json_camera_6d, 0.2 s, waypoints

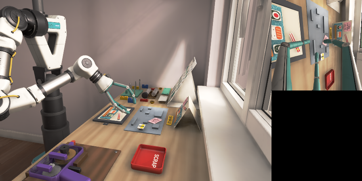R -34 84 914, 68 67 28, 56 -23 -80, 59, tips 0 -36 200, 31 17 199, -31 18 200. Base. Camera 395, -1 -96 -27
{"arm": {"position": [-0.034, 0.084, 0.914], "rotation": [0.470, -0.704, 0.533, 0.557, -0.232, -0.798], "gripper": 0.059, "thumb": [0.000, -0.036, 0.200], "index": [0.031, 0.017, 0.199], "middle": [-0.031, 0.018, 0.200]}, "base": [0.000, 0.000, 0.000]}

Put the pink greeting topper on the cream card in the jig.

{"arm": {"position": [0.088, 0.109, 0.898], "rotation": [0.113, -0.750, 0.652, 0.888, -0.218, -0.405], "gripper": 0.059, "thumb": [0.000, -0.036, 0.199], "index": [0.031, 0.018, 0.199], "middle": [-0.031, 0.018, 0.200]}, "base": [0.000, 0.000, 0.000]}
